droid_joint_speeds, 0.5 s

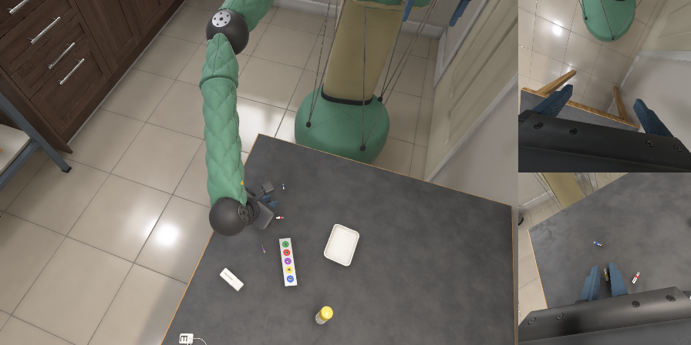R joints 71 27 -80 45 -69 108 -130, 902 -277 796, -61 36 -71, 52 86 0, 18. L joints 156 14 -142 142 132 -36 74, 440 60 1089, 0 0 -100, 0 100 0, 110. Torso joints 669. Camera 1307 -224 1627, -51 -10 -86, -19 98 -1

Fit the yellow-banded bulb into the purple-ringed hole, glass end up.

[0.00, 0.00, 0.00, -0.01, 0.00, 0.01, 0.00, 0.89, 0.00, 0.00, 0.00, 0.00, 0.00, 0.00, 0.00, 0.00, 0.000]
